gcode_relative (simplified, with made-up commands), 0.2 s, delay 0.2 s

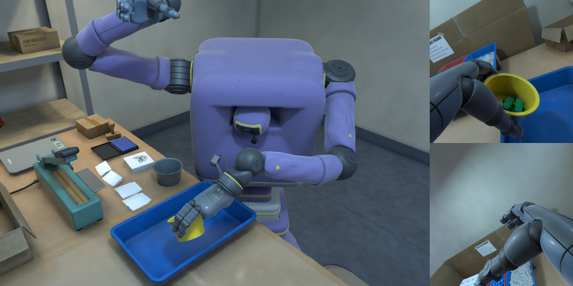R 467 -246 576, 87 48 -12, 49 -87 12, 83, tips 17 -11 104, 26 92 107, 7 92 107. L 586 -166 123, 7 -43 -90, -82 49 -30, 73, tips 16 7 105, 26 -82 107, 7 -82 107. Camera 1204 -74 704, -86 -5 -50, -6 100 0

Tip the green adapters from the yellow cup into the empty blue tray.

T2 G91 G1 X-1.0 Y-8.1 Z-2.5 A3.5 B-5.1 C-2.2 S57.9
